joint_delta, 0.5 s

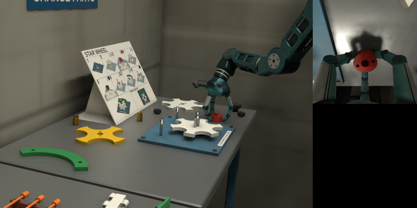R joints 23 27 63 40 -96 83, 509 -107 18, 0 0 -100, -24 -97 0, 52, tips 0 -33 153, 30 17 152, -31 18 152. Torso joints 786. Base. Camera -240 1306 485, 57 -78 -26, -79 -61 5

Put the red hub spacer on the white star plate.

R497492541503476523483t500534482i460478475m542476473
